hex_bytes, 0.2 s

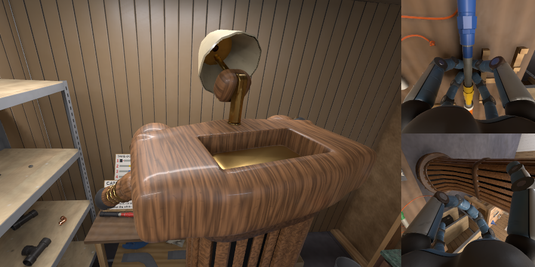R 230 741 852, 5 75 -66, -68 -45 -57, 0, tips 0 -8 163, 115 0 177, 0 8 163, -116 0 177. L -199 1104 1034, 0 100 0, 71 0 -71, 29, tips 0 24 179, 24 -1 178, 1 -24 178, -25 0 178. Base. Camera 1127, 2 39 92, 100 -5 0

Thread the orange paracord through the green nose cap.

6E97989947F47F17CEFFF8008008008008008008008008008008008007FE8037FD800800800EE4800800800800800800800800800800800800800800800
